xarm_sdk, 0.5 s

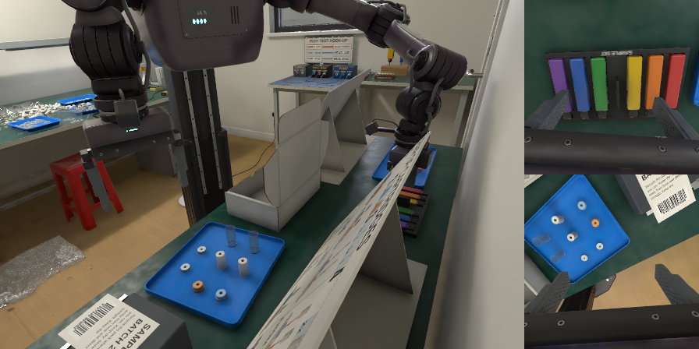R 360 -259 1004, 0 0 -100, 0 -100 0, 110. L 466 276 855, 0 0 -100, -26 96 0, 108. Base. Camera 816 -311 1232, -77 45 -46, 53 84 -6
right.set_servo_cartesian([359.9, -258.9, 1004.2, -179.9, 0.1, 0.0])
right.set_gripper_position(850)
left.set_servo_cartesian([465.7, 276.3, 854.8, -180.0, -0.2, -164.7])
left.set_gripper_position(835)
base.move(0.0, 0.0, 0.0)

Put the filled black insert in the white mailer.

right.set_servo_cartesian([360.0, -259.0, 1004.1, -179.9, 0.1, 0.0])
left.set_servo_cartesian([463.6, 282.8, 853.9, -180.0, -0.2, -157.2])
